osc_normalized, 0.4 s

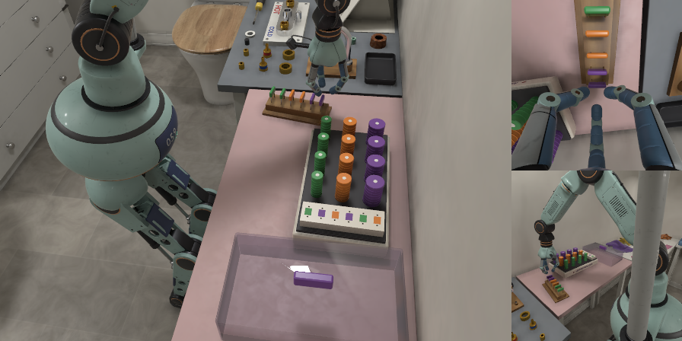R 461 134 100, 0 -1 -100, 64 77 -1, 26, tips 0 -21 147, 18 11 147, -18 10 147. Base. Camera 499 -810 814, -17 65 -74, 98 18 -7

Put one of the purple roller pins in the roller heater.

[-0.057, 0.013, -0.131, 0.000, 0.000, 0.000, 0.77, 0.000, 0.032, 0.000, -0.026, -0.020, -0.001, 0.027, -0.020, -0.001, 0.000, 0.000, 0.000]
